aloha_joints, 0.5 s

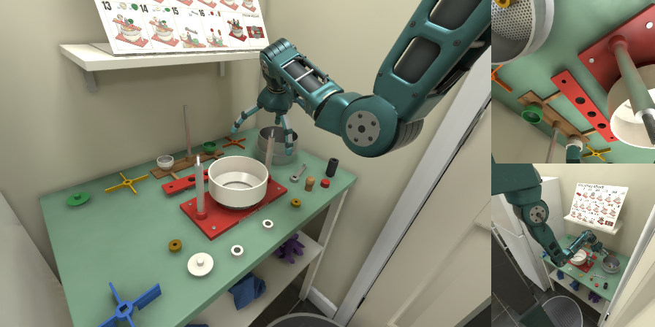R joints 1 7 102 -32 -80 -122, 485 -60 940, 14 3 -99, -51 86 -4, 148, tips 0 -99 143, 86 50 144, -86 50 143. Torso joints 811. Base. Camera 1 360 1237, 68 -50 -53, -55 -83 6
[0.020, 0.129, 1.779, -0.556, -1.391, -2.130, 1.00, 0.000, -0.099, 0.143, 0.086, 0.050, 0.144, -0.086, 0.050, 0.143, 0.811, 0.000, 0.000, 0.000]

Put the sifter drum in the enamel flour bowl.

[0.236, 0.325, 1.419, -0.514, -1.146, -2.216, 1.00, 0.000, -0.099, 0.144, 0.086, 0.050, 0.144, -0.086, 0.050, 0.143, 0.811, 0.000, 0.000, 0.000]
